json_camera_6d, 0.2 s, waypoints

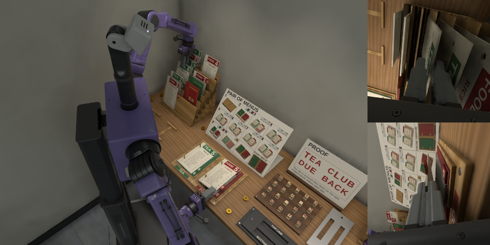R 139 329 1272, 75 -48 46, 12 78 62, 2. L 2 -357 1606, -15 78 61, 73 -33 60, 13. Base. Camera 1177, 0 -70 -72
{"right": {"position": [0.139, 0.329, 1.272], "rotation": [0.653, 0.405, -0.640, 0.120, 0.779, 0.615], "gripper": 0.002}, "left": {"position": [0.002, -0.357, 1.606], "rotation": [-0.665, -0.534, 0.523, 0.733, -0.330, 0.595], "gripper": 0.013}, "base": [0.000, 0.000, 0.000]}

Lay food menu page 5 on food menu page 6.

{"right": {"position": [0.139, 0.329, 1.272], "rotation": [0.657, 0.404, -0.636, 0.112, 0.782, 0.613], "gripper": 0.013}, "left": {"position": [0.002, -0.355, 1.608], "rotation": [-0.665, -0.534, 0.522, 0.733, -0.331, 0.595], "gripper": 0.000}, "base": [0.000, 0.000, 0.000]}
